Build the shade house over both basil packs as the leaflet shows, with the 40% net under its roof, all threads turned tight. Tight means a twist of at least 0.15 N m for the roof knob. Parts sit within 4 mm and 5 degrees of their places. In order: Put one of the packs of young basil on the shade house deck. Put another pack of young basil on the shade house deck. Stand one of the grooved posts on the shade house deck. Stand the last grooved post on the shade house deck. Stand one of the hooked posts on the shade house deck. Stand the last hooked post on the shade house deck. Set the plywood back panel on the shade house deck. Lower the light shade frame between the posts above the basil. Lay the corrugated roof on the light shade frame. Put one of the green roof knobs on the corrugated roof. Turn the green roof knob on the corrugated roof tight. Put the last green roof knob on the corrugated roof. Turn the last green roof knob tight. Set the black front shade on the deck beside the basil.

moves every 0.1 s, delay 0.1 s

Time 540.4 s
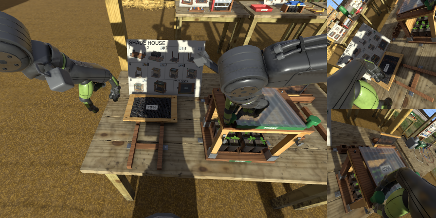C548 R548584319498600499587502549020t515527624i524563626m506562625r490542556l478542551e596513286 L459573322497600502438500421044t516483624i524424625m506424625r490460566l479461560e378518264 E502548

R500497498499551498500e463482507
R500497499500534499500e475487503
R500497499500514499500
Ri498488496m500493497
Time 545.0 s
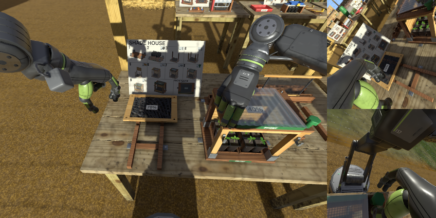C548 R547583318499600498443498418042t515518625i524575625m506575625r490540566l478539559e608542288 L459573322497600502438500421044t516483624i524424625m506424625r490460566l479461560e378518264 E502548

Ri500488500m500488500
Rt500501500i500494500m500495500
Rt500503498i499501499m500503499r500500499
Rt501510496i499498498m500501498r500500497l500500498
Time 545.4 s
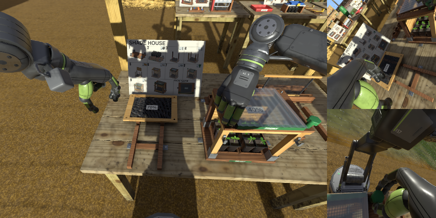C548 R547583318499600498443498418024t515525625i524565626m506563625r490540566l478539559e608542288 L459573322497600502438500421044t516483624i524424625m506424625r490460566l479461560e378518264 E502548

Rt502518495i499495498m500496498l501500497
Rt501515496i499494498m500495498r500500497
R500499498500502500500t501515497i499491498m500495499r500500497l501501498
R500499498500519499500t501515496i499489497r500500497l501500498e511498488
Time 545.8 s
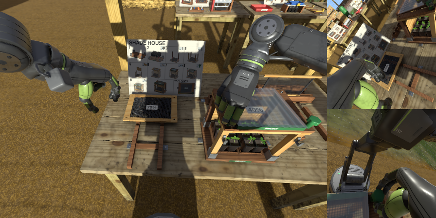C548 R547584318499600498443498418021t515529623i524566625m506563623r490540563l479540557e608542288 L459573322497600502438500421044t516483624i524424625m506424625r490460566l479461560e378518264 E502548

R500499498500540499500m500495499r500500497l500500498
R500499498500550499500r500500497l500500498
R500499498501551499500t504516496i498491498l500500498e527499463
R500499499501552499500r500501497l500501498
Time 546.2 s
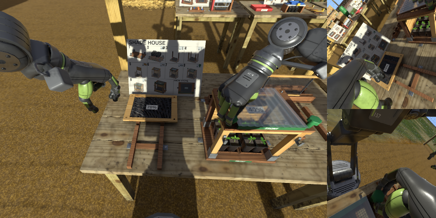C548 R547583318500600498411499455019t513529624i525565625m506562624r490540560l479540554e616541279 L459572322497600502438500421044t516483624i524424625m506424625r490460566l479461560e378518264 E502548

R499499499500552500500
R499499499500550500500e515497468
R499498499500547499500t505517495r499501499l500501499
R499498499501545499500
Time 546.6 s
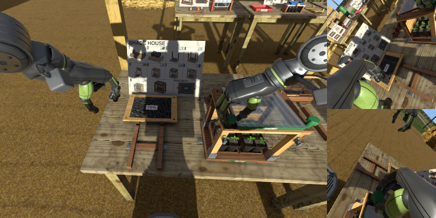C548 R548583319500600498404500529020t513528624i524564625m506561623r490541557l478541552e625541264 L458573322497600502438500421044t516483624i524424625m506424625r490460566l479461560e377518264 E502548

R499498499501544499500
R498498499501544499500t506518495r500502499l500500499
R498498499500544499500e494484508
R498498499500544499500
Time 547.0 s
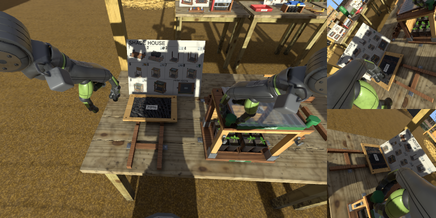C548 R548583319499600498442501582020t513528624i524564625m506561623r490542556l478542551e626538259 L458572322497600502438500421044t516483624i524424625m506424625r490460566l479461560e377518264 E502548

R498498500500545498500
R498497500500548498500
R498497500500551498500e464470542
R498497500500551497500t507517495
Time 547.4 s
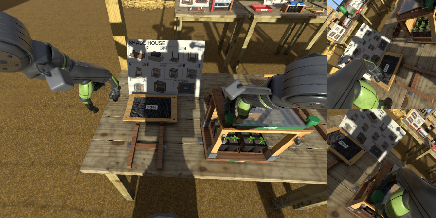C548 R548584319498600497507503600020t513528624i524564625m506562624r490543556l478542551e619530269 L458572322497600502438500421044t516483624i524424625m506424625r490460566l479461560e377518265 E502548

R499497500500552497500e454473540
R499497499500552498500e453472531
R499497499500552498500e451467522
R500497499500553497500e451465514
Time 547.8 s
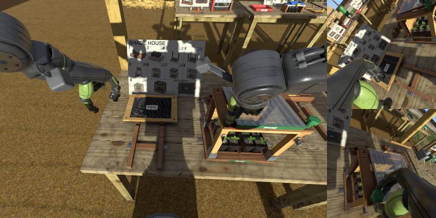C548 R548584318498600498574503567020t515529624i524566625m506562624r490543556l478542551e602518284 L459573322497600502438500421044t516483624i524424625m506424625r490460566l479461560e378518264 E502548

R501497500500553497500e457474510
R501497500500552498500t504516495i498489497m499496498e463481507
R501497499500537499500
R502497499500516499500e490495501
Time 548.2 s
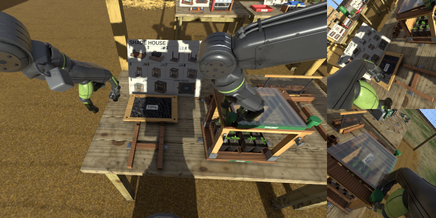C548 R548583318499600498600501495019t517529624i524566625m506561624r490543556l478542551e585506289 L459573322497600502438500421044t516483624i524424625m506424625r490460566l479461560e378518264 E502548

hold
hold
R501498499t502514496i498490497
Rt501506499i499495499m500499500
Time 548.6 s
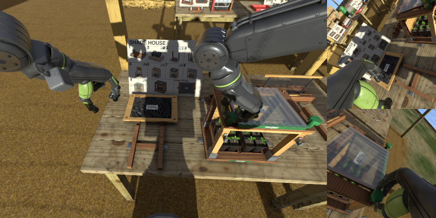C548 R548583318500600498598500481019t517529624i524566626m505561623r490543556l478542551e582505289 L459572322497600502438500421044t516483624i524424625m506424625r490460566l479461560e378518264 E502548

Rt500499500i500501500m500501500
Rt500498500i500503500m500503500
Rt500496500i500505500m500505500
Rt500491500i500509500m500511501r500499502l500499501
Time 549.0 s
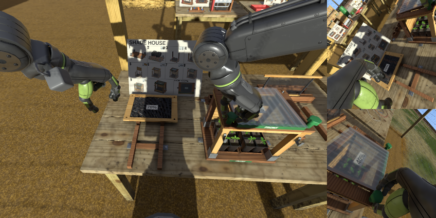C548 R548583318500600498598500481024t516526625i524568626m505563623r490543556l478542551e582505289 L459572322497600502438500421044t516483624i524424625m506424625r490460566l479461560e378518264 E502548

Ri500507500m501510502r500498506l501498505
Rt499495500r500499504l501499504
Ri500501500m501503501r500497504l500500504
Rm500502500r500498504l500499504
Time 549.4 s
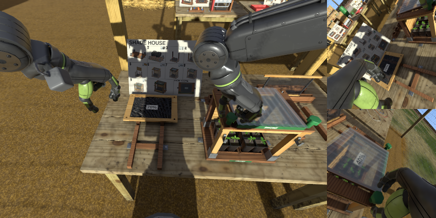C548 R548583318500600498598500481041t515518625i524576626m506573625r490542560l478540555e582505289 L459572322497600502438500421044t516483624i524424625m506424625r490460566l479461560e378518264 E502548

R501499499500499501500l501499504
R501499499500485501500m500501500
R501499499500464501500r500500502
R501499498500452501500l500500501
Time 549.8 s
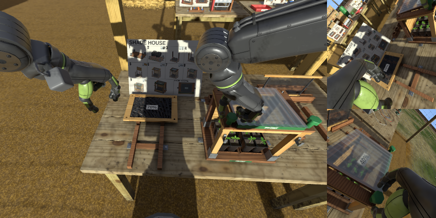C548 R548583319499600498600501498042t515518625i524576626m506575625r490540564l479539559e583505288 L459572322497600502438500421044t516483624i524424625m506424625r490460566l479461560e378518264 E502548

R501499498500449501500r500501501e529501482
R501500499500448501500r500501501
R500500499500448501500e541512476
R500500499500448502500
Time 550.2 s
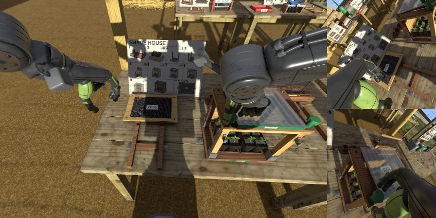C548 R548583319500600498573502568042t515518625i524576626m506575625r490540566l479539560e595506281 L459572322498600502438500422044t516483624i524424625m506424625r490460566l479461560e378518264 E502548

R500499499500449502500e548526466
R500500498500449502500
R500500498500450501500
R500499499501453501500e532532469
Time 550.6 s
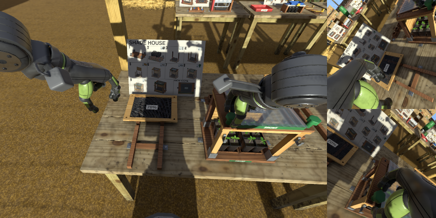C548 R548583319499600497505503600042t515518625i524576626m506575625r490540566l479539560e615517268 L459572322497600502438500421044t516483624i524424625m506424625r490460566l479461560e378518264 E502548

R500499499500456502500
R500500499500458502500
R500500500500460502500e509524494
R499499499500460501500e506524503
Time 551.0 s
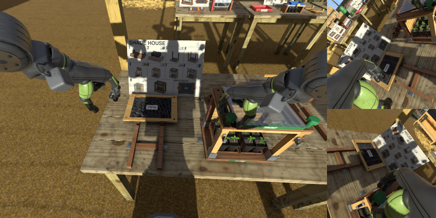C548 R548583319500600498442501582042t515518625i524576626m506575625r490540566l479539560e625529258 L459572322497600502438500421044t516483624i524424625m506424625r490460566l479461560e378518265 E502548

R499499499500458501500e502527512
R500500499500456501500
R500500498500453501500
R500499498500450501500
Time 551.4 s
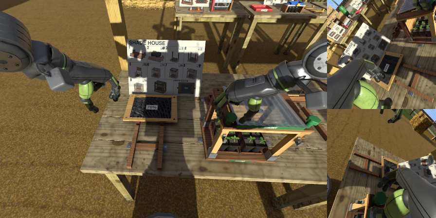C548 R548583319500600498405500531042t515518625i524576626m506575625r490540566l479539560e626539262 L459572322497600502438500421044t516483624i524424625m506424625r490460566l479461560e378518264 E502548

R500500498500448501500
R499500498500447502500
R500499498500448501500
R500499498500448500500e471499537
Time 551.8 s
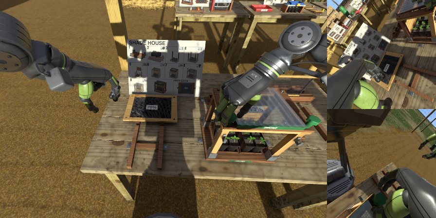C548 R548583318499600498410498456042t515518625i524576626m506575625r490540566l479539560e619541276 L459572322497600502438500421044t516483624i524424625m506424625r490460566l479461560e378518264 E502548

R500499498500456500500
R500499499500476500500
hold
hold
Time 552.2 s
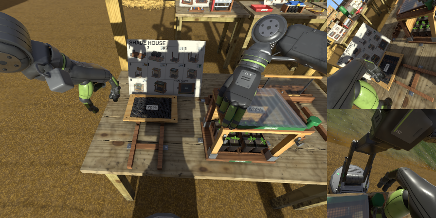C548 R548583318498600498443497418042t515518625i524576626m506575625r490540566l479539560e610541287 L459573322497600502438500421044t516483624i524424625m506424625r490460566l479461560e378518264 E502548

hold
hold
Rt500504500i500495500m500496500
Rt500512500i500487500m500488500
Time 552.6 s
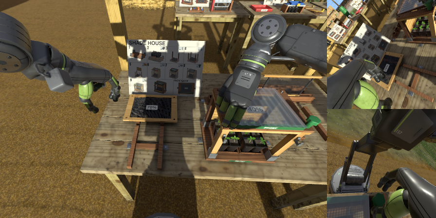C548 R548583318499600498443498418042t515518625i524576626m506575625r490540566l479539560e609541287 L459573322497600502438500421044t516483624i524424625m506424625r490460566l479461560e378518264 E502548

Rt500512500i500487500m500488500
Rt500501500i500494500
Rt500502499i499501499m500502499r500500499l500500499
Rt500509497i499499498m500501498r500500497l500500498
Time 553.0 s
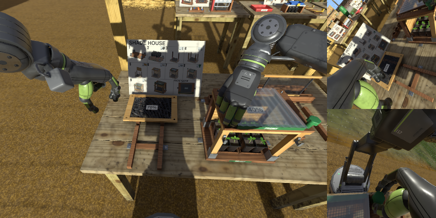C548 R548583318499600498443498418024t515524625i524564626m506564626r490540566l479539560e609541287 L459573322497600502438500421044t516483624i524424625m506424625r490460566l479461560e378518264 E502548

Rt501517495i499495497m500497497l501500497
Ri499494498r500500497
R500499498t501516496i499491498m500493498r500500497l501501497
Rr500500497
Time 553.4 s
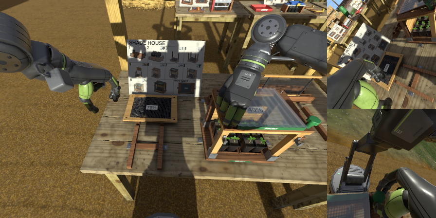C548 R548583318499600498443498418021t516528624i524565624m506565624r490540563l479539557e609541287 L459573322497600502438500421044t516483624i524424625m506424625r490460566l479461560e378518264 E502548

R499499498500501500500r500500497l500500498
R499499499500517499500r500500497l500500498e509498490
R499500499500538499500l500501498
R500500499500549499500e527500467
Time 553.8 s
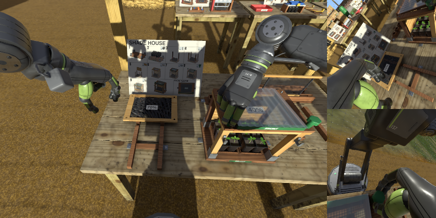C548 R548583318500600498429498430021t515528624i524564625m507564624r490540559l479540554e611541285 L459573322497600502438500421044t516483624i524424625m506424625r490460566l479461560e378518264 E502548

R500500500500552499500t502517495r500501498l500501498
R499500500501552499500
R499500500501552499500e520497463
R499500500500550500500t503517495r499501499l500501499
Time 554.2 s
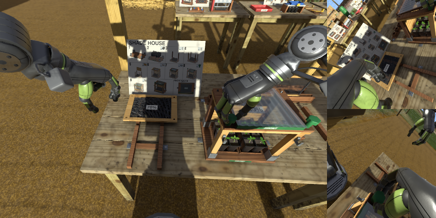C548 R548583318500600498400500500021t514528624i524563625m506564624r490541557l478541551e621541271 L459572322497600502438500421044t516483624i524424625m506424625r490460566l479461560e378518264 E502548

R498500500500547500500
R498500500500544499500
R499500499500543499500t504517495r500502499
R499499499500542499500e499488497
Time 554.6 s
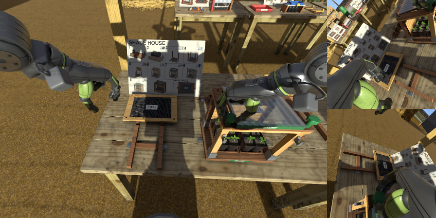C548 R548583319499600498423501564021t514527624i524563625m506564624r490542556l478542551e626539260 L459572322497600502438500421044t516483624i524424625m506424625r490460566l479461560e378518265 E502548

R499499500500543498500
R499499500500543498500
R499499500500545498500
R500499500500548498500
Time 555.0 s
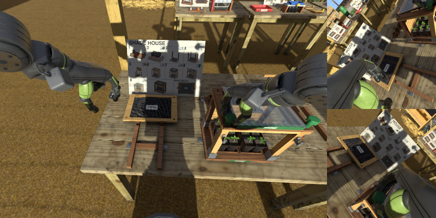C548 R548584319498600498476502597021t514527624i524563625m506564624r490543555l478542551e625534262 L459572322497600502438500421044t516483624i524424625m506424625r490460566l479461560e378518265 E502548

R500499500500550498500e466470540
R500499500499551498500
R500499500499552497500
R500498499499553497500t505517495e453478536
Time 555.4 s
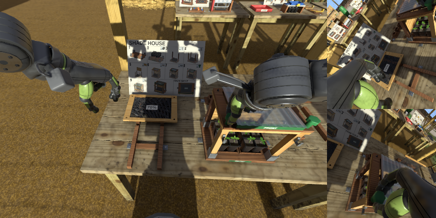C548 R548584319497600498548503587021t515528624i524563625m506564624r490543555l478542551e612524277 L459573322497600502438500421044t516483624i524424625m506424625r490460566l479461560e378518265 E502548

R500499498499553497500e450468524
R501498498499552497500e452466515
R501498498499552498500e456472510
R501498499499552498500e462481509
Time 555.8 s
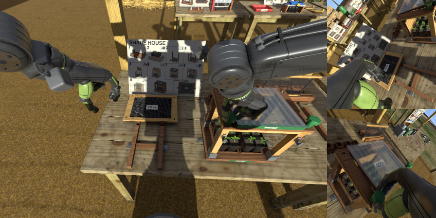C548 R548584319499600498596502528021t516528624i524564625m506564624r490543555l478542551e593511287 L459572322497600502438500421044t516483624i524424625m506424625r490460566l479461560e378518264 E502548

R501498499500541498500e472486505
R501498499500520499500
hold
hold
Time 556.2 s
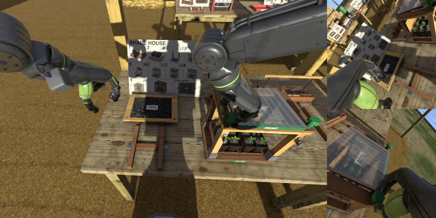C548 R548584319499600498598500481021t517528624i524564625m506564624r490543555l478542551e582505289 L459573322497600502438500421044t516483624i524424625m506424625r490460566l479461560e378518264 E502548

hold
hold
hold
R502498498
R502497498
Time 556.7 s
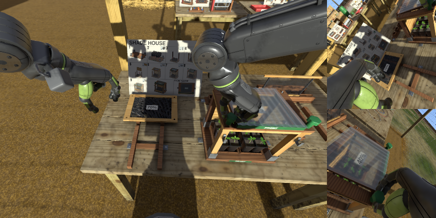C548 R548584319499600498598500481021t517528624i524564625m506564624r490543555l478542551e582505289 L459573322497600502438500421044t516483624i524424625m506424625r490460566l479461560e378518264 E502548

Rt501517495
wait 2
Rt501508498i499496499m500497499
Rt501500500i500499500m500499500
Rt500498500i500502500m500502500
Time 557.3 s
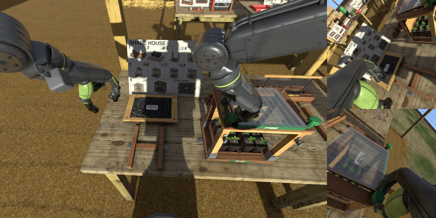C548 R548583319499600498598500481021t517527624i524564625m506564624r490543555l478542551e582505289 L459573322497600502438500421044t516483624i524424625m506424625r490460566l479461560e378518264 E502548

Rt500496500i500504500m500504500
Rt499492500i500510500m500510500r500499502l500499501
Rm500509501r500496504l501497503
Rr500499505l500499504
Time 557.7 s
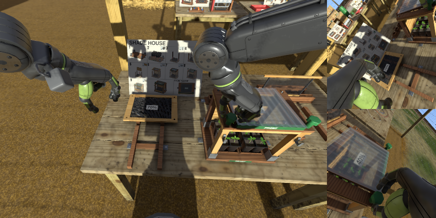C548 R548583319499600498598500481035t516521624i524572625m507571624r490542557l478541551e582505289 L459573322497600502438500421044t516483624i524424625m506424625r490460566l479461560e378518264 E502548

Rt499499500r500499503l500499503
Rm500501500r500501505l501499505
hold
R501500499500489500500l501500504
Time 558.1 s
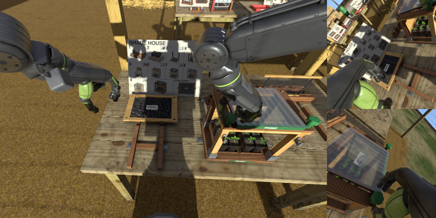C548 R548583319499600498598500481041t515518624i524575625m507575625r490541563l479539557e582505289 L459573322497600502438500421044t516483624i524424625m506424625r490460566l479461560e378518264 E502548

R501500499500470501500r500500502
R500499499500456502500l500500501e518497487
R500499499500452501500r500499501
R500499499501452501500r500499501
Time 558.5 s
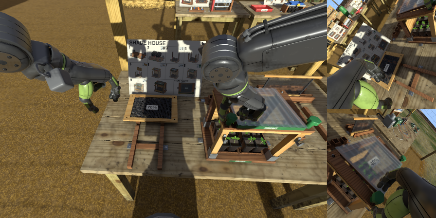C548 R548583319499600498596502529041t515518624i524575625m507575625r490541565l479539560e587504286 L459573322497600502438500421044t516483624i524424625m506424625r490460566l479461560e378518264 E502548

R500500499500452502500e536509478
R500500499500452501500
R500500499500452501500
R499499499500451501500e545526469
